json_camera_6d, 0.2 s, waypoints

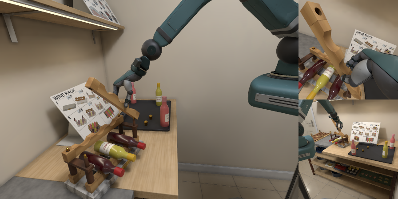R -108 18 592, -4 100 3, -89 -5 45, 18, tips 15 30 124, 21 63 125, 4 63 124. Base. Camera 462, -4 -94 -34
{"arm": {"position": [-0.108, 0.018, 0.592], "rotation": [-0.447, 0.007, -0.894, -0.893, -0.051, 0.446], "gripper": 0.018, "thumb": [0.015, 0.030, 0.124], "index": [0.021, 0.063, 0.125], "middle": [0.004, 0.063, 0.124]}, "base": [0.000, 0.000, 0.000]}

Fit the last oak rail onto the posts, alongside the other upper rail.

{"arm": {"position": [-0.118, 0.063, 0.577], "rotation": [-0.451, 0.015, -0.892, -0.892, -0.041, 0.450], "gripper": 0.003, "thumb": [0.019, 0.060, 0.111], "index": [0.020, 0.042, 0.116], "middle": [0.005, 0.052, 0.120]}, "base": [-0.001, 0.000, 0.000]}
